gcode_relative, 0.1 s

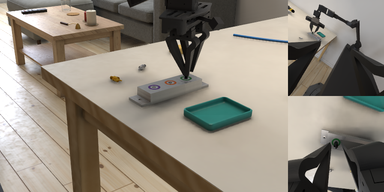R 533 -147 42, 0 0 -100, -83 -55 0, 22. L 241 154 225, 33 -94 -12, -89 -35 29, 66. Camera 132 -674 275, 47 79 -40, 86 -51 0

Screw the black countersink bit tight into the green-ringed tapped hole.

T1 G91 G1 X-0.5 Y-0.5 Z0.0 A-0.2 B0.2 C12.4 S21.6
